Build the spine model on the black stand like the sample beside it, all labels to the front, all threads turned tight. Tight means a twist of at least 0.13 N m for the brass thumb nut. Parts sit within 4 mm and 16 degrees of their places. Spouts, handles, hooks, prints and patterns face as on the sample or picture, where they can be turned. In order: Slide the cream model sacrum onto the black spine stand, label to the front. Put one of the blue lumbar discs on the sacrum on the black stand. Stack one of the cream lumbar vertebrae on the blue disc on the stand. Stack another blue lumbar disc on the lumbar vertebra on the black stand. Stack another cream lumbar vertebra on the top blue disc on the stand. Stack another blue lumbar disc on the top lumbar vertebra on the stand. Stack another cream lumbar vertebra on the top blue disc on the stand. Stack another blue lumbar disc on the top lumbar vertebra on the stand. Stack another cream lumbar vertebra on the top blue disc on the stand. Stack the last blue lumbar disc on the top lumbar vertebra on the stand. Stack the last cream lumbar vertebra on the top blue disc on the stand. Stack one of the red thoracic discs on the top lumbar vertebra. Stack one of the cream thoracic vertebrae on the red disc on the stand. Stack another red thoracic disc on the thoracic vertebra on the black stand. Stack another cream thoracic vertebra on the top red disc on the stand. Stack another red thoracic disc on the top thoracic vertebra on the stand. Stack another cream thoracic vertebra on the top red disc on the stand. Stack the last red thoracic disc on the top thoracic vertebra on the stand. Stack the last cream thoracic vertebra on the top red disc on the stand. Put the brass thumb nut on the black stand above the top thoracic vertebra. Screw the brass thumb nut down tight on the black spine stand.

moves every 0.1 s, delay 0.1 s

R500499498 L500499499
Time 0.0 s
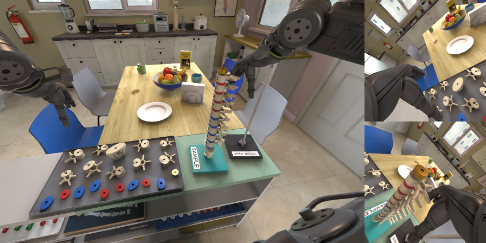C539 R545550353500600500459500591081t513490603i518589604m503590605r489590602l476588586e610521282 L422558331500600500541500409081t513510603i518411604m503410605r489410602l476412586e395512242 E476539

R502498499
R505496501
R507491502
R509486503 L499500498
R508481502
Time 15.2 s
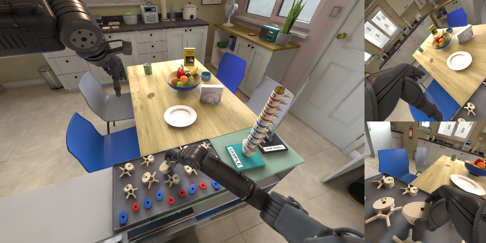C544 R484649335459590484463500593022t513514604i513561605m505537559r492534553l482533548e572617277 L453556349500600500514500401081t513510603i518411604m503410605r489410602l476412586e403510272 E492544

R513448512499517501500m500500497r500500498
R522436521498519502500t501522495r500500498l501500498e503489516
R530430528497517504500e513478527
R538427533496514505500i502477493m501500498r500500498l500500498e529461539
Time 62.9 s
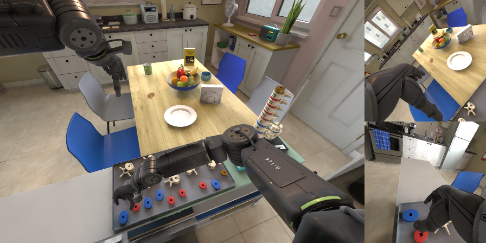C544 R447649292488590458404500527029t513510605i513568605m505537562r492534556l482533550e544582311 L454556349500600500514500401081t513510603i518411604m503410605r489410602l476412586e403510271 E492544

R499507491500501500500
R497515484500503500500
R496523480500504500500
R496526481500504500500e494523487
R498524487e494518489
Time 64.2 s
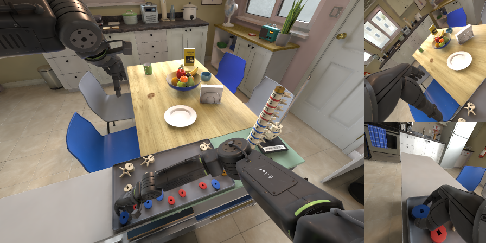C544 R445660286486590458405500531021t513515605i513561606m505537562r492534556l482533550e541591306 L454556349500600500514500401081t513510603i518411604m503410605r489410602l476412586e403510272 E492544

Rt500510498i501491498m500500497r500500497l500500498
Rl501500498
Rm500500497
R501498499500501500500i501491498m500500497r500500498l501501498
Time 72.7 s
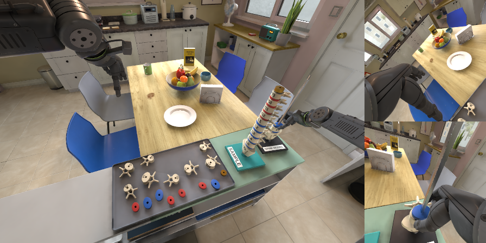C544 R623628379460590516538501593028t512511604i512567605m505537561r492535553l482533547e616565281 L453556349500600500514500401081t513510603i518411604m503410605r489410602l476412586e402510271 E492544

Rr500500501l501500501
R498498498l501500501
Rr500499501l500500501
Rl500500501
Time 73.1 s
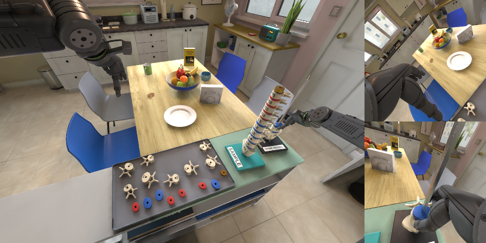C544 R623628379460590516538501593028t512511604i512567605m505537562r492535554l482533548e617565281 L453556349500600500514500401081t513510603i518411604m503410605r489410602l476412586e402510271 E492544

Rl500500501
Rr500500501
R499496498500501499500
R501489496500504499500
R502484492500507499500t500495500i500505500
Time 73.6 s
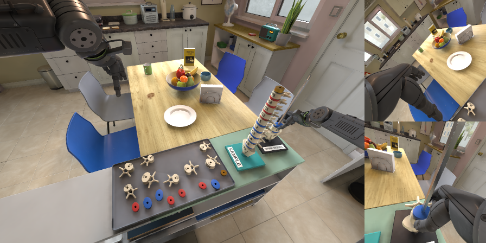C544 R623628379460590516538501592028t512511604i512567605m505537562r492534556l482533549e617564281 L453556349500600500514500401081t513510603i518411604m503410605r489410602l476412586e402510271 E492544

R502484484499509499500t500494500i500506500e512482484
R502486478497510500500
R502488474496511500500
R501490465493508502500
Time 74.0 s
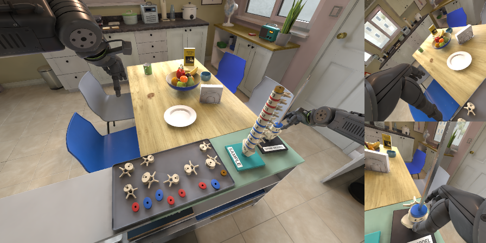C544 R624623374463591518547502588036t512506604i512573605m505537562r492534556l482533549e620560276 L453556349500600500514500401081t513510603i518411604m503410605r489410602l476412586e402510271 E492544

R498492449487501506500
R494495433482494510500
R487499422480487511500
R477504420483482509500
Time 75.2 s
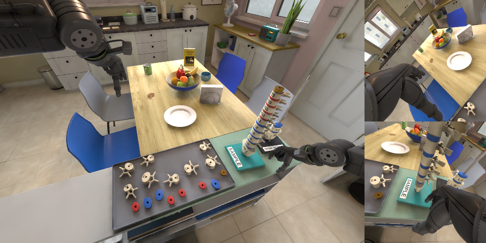C544 R590632325466593483503519598037t512505604i512573605m505537562r492534556l482533549e629553246 L453556349500600500514500401081t513510603i518411604m503410605r489410602l476412586e403510272 E492544

R415521517513478496500
R417520524512480497500
R420519530511482497500e475522570
R426517532509484497500e469523568
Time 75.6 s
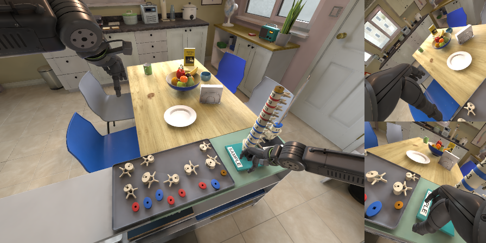C544 R565639330474596488480507598037t512505604i512573605m505537562r492534556l482533549e626558262 L453556349500600500514500401081t513510603i518411604m503410605r489410602l476412586e403510272 E492544

R435515532507486497500e467520561
R447513528505489497500e468516551
R459511521503492497500
R471508514
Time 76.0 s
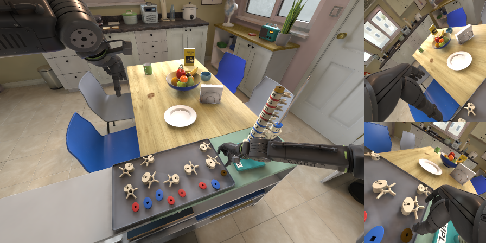C544 R545644340479597491466501594037t512505604i512573605m505537562r492534556l482533549e617564281 L453556349500600500514500401081t513510603i518411604m503410605r489410602l476412586e403510271 E492544

R483505507
R491502503501499499500
hold
hold
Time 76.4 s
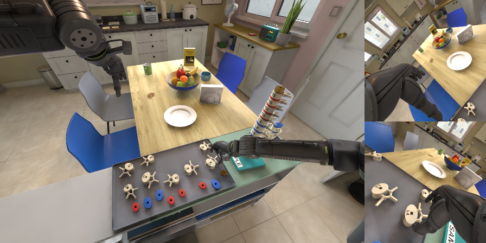C544 R539646343481598492463501593037t512505604i512573605m505537562r492534556l482533549e612567288 L453556349500600500514500401081t513510603i518411604m503410605r489410602l476412586e403510271 E492544

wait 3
R500500499
hold
R501501500
R500500500
hold
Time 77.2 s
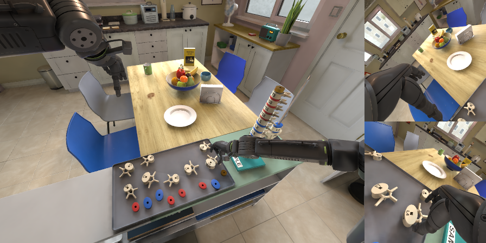C544 R539646343481598492463500593037t512505604i512573605m505537562r492534556l482533549e611567288 L453556349500600500514500401081t513510603i518411604m503410605r489410602l476412586e403510271 E492544

hold
R495507496501500501500
R490515494
R489523493
R490525495
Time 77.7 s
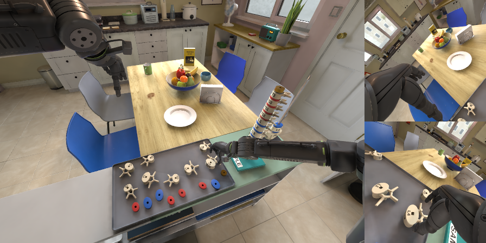C544 R538648342481598492463500593037t512505604i512573605m505537562r492534556l482533549e611568288 L453556349500600500514500401081t513510603i518411604m503410605r489410602l476412586e403510271 E492544

R494523496
R497518498t500504500i500497500
R499512498t500506500i500495500
Ri500495500
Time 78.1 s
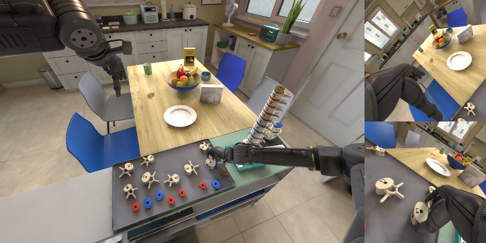C544 R536655341480598493463499593036t512506604i512573605m505537562r492534556l482533549e608574289 L453556349500600500514500401081t513510603i518411604m503410605r489410602l476412586e403510271 E492544

R500503499t500505500i500495500
Rt500504500i500495500
Ri500495500
Ri501496500
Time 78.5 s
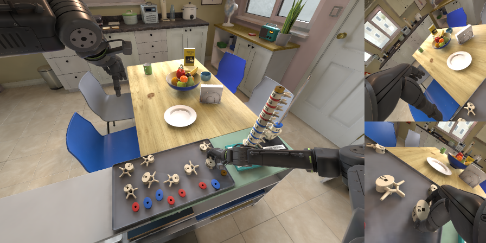C544 R536657341480598493463499593028t512511604i512567605m505537562r492534556l482533549e608575289 L453556349500600500514500401081t513510603i518411604m503410605r489410602l476412586e403510271 E492544

Rt501510499i502490499m500500498r500500498l500500499
Rt501517497i502484497m500500497l500500498
Rt502518497i502483497r500500497l501500498
Rt502519496i502481496m500500497l501501498
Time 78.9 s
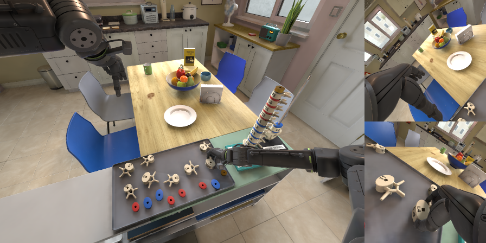C544 R536657341480598493463499593026t512513604i513565605m505537561r492534554l482533549e608575289 L453556349500600500514500401081t513510603i518411604m503410605r489410602l476412586e403510271 E492544

R499498499500499500500r500500498l501501498
R499494499500496500500m500500497r500500498
R497489500500491500500i501481496r500500498l500500498
R489481501500481499500
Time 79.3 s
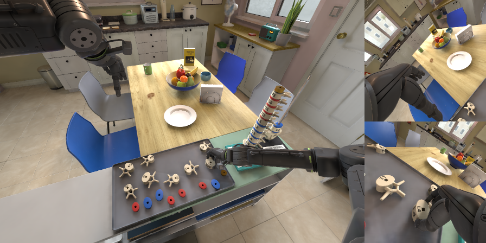C544 R536657341480598492462500593025t512513604i513565605m505537557r492534552l483534546e608574290 L453556349500600500514500401081t513510603i518411604m503410605r489410602l476412586e403510271 E492544

R479475503500473498500m500500498r500500498l500500498
R470471506500469496500
R464471508500469494500e462455541
R460473509501470492500m500501498r500501498l500501499e460467536
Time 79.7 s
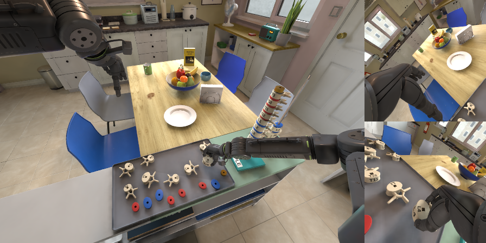C544 R530651342484598488441501581025t513513604i512565605m505537555r492534550l482534544e604565296 L453556349500600500514500401081t513510603i518411604m503410605r489410602l476412586e403510272 E492544

R456477508502471492500e461484529
R452482506502470492500e459497526
R451488505502468493500e458506523
R452498505501466495500r499501499
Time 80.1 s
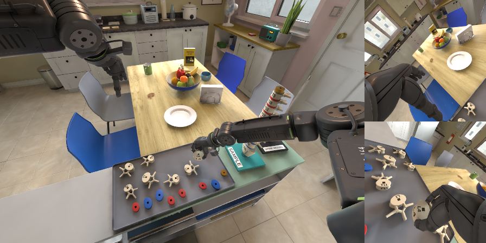C544 R518644345497599486419506558025t513513604i512565605m505538553r492535548l482535543e592558306 L453556349500600500514500401081t513510603i518411604m503410605r489410602l476412586e403510271 E492544

R455507504501465498500
R463515503499465501500
R471519502497467504500
R479521502494469507500
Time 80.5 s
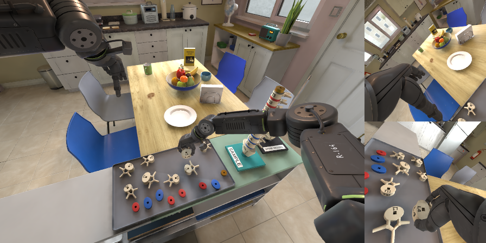C544 R504645347507599488404510525025t513513604i512565605m505538553r491536547l482535543e579564312 L454556349500600500514500401081t513510603i518411604m503410605r489410602l476412586e403510271 E492544

R485522502493471508500
R489522501493472508500
R492520500494475506500
R496517499496482504500
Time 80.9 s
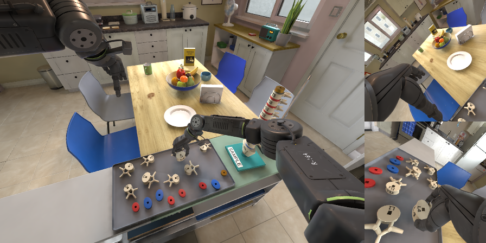C544 R498652348505598482400503492025t513513604i512565605m505538553r491536547l482535543e566578312 L453556349500600500514500401081t513510603i518411604m503410605r489410602l476412586e403510271 E492544

R498513498498489502500t501514498i502486498
R500509498t500505500i500495500
Rt500499500i500501500
R501502499t500499500i500501500
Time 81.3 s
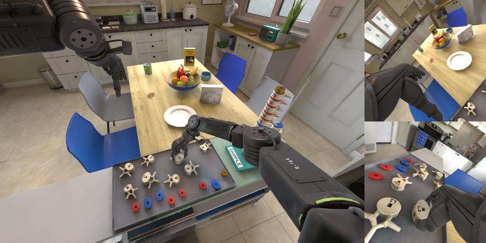C544 R497657348504598479403499476026t513513604i512565605m505538553r491536547l482535543e557583311 L454556349500600500514500401081t513510603i518411604m503410605r489410602l476412586e403510271 E492544

Rt500498500i500502500
R501500499t500498500i500502500
Rt500495500i500504500m500500501r500499501l500499501
Rt500496500m500499505r500499504l500500502
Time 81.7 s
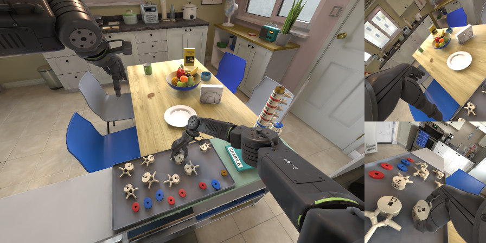C544 R497657348505598479403499475030t512511604i512568605m505538553r491536547l482535543e556584311 L454556349500600500514500401081t513510603i518411604m503410605r489410602l476412586e403510271 E492544

Rt500498500m500500505r500499503l500498504
Rm500500505r500499506l500499502
Rm500500505l501498503
Rl501499503
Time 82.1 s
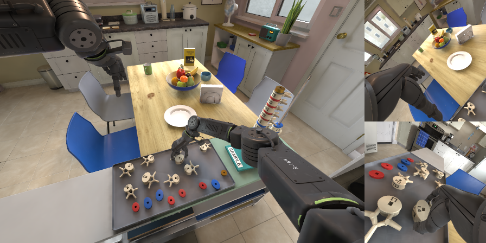C544 R497658348505598479403499475034t512507604i512571605m505537558r491534551l482534546e556584311 L454556349500600500514500401081t513510603i518411604m503410605r489410602l476412586e403510271 E492544

Rr500500502
R501499498m500500501
Rl500500501
hold
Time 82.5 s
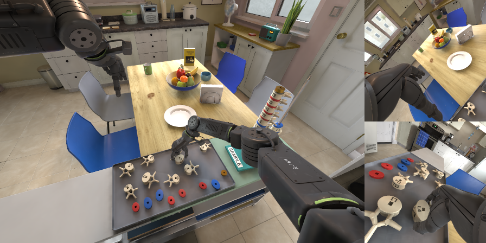C544 R497658348505598479403499475034t512507604i512571605m505537562r491534555l482532549e556584311 L454556349500600500514500401081t513510603i518411604m503410605r489410602l476412586e403510271 E492544

hold
R501488499
R501478499500501499500e509485506
R501471499500506499500
R501473498499513499500t500497500i500503500
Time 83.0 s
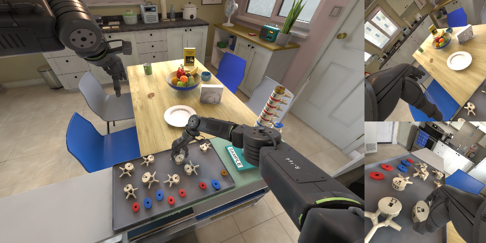C544 R498655348505598479403500475034t512507604i512571605m505537562r491534555l482532550e558582311 L454556349500600500514500401081t513510603i518411604m503410605r489410602l476412586e403510271 E492544

R501480498499526498500
R501486499500537496500
R501490499501542495500e532474501
R501492498501541495500e523468503
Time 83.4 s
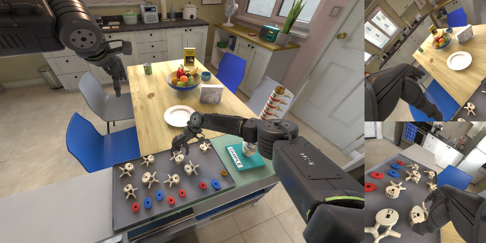C544 R498648348503598478400503497038t512505604i512574605m505537562r491534555l482532550e568576312 L454556349500600500514500401081t513510603i518411604m503410605r489410602l476412586e403510271 E492544

R500493498501538496500
R501494497500536497500
R501496498499533499500
R501497498498531502500e500474503
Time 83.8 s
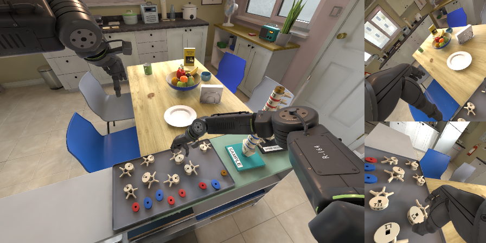C544 R498646348500598479408508539038t512505604i512574605m505537562r491534555l482532550e574565313 L453556349500600500514500401081t513510603i518411604m503410605r489410602l476412586e403510271 E492544

R501498498497530504500e504489500
R501500497496529505500
R502500497496529506500
R502502497496530507500
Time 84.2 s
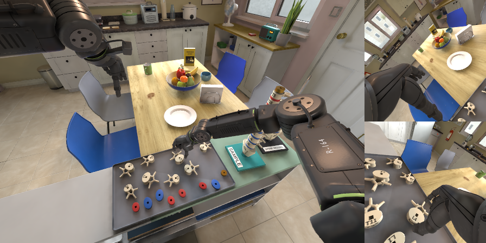C544 R498646348490597478426507567038t512505604i512574605m505537562r491534555l482532550e575559314 L454556349500600500514500401081t513510603i518411604m503410605r489410602l476412586e403510271 E492544

R502502498497534509500
R502504498498540512500
R503504499499544514500
R504504499501547515500
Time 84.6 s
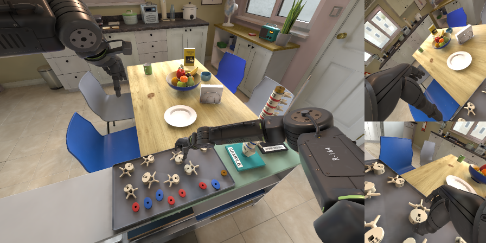C544 R498647347475595480453506588038t512505604i512574605m505537562r491534555l482532550e582568310 L453556349500600500514500401081t513510603i518411604m503410605r489410602l476412586e403510271 E492544

R504503499502547515500e509551474
R503503498503547514500e500545478
R502504497504544512500
R501507496504539509500
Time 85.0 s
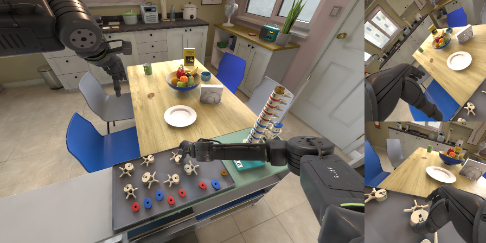C544 R498648347455589498500502600038t512505604i512574605m505537562r491534555l482532550e586585302 L453556349500600500514500401081t513510603i518411604m503410605r489410602l476412586e403510271 E492544

R500514497503527506500
R500521498
R500523498
R500521498t500503500i500498500e492509497
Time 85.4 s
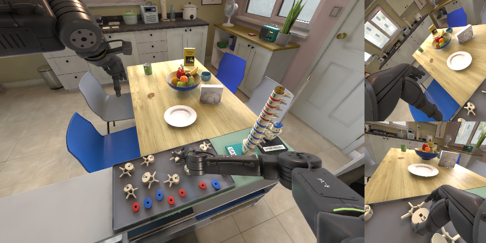C544 R498652347450585518534500594038t512505604i512574605m505537562r491534555l482532550e582595298 L453556349500600500514500401081t513510603i518411604m503410605r489410602l476412586e403510272 E492544

R500514499500501500500t500506500i500496500
R500508499
Rt500504500i500496500
Rt500504500i500495500
